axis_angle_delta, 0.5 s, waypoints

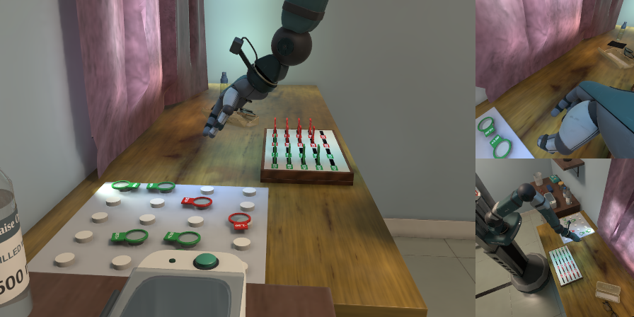R 640 142 106, 24 60 -76, 77 -60 -23, 24, tips 15 20 125, 16 73 125, 6 43 74. Base. Camera 85 833 354, 54 -77 -33, -82 -58 0

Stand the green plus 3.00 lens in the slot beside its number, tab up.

position: 3.5 11.8 -3.1; rotation: -0.26 0.05 0.96 14.1; gripper: 2.4; thumb: 0.0 0.0 0.0; index: 0.0 0.0 0.0; middle: 0.0 0.0 0.0
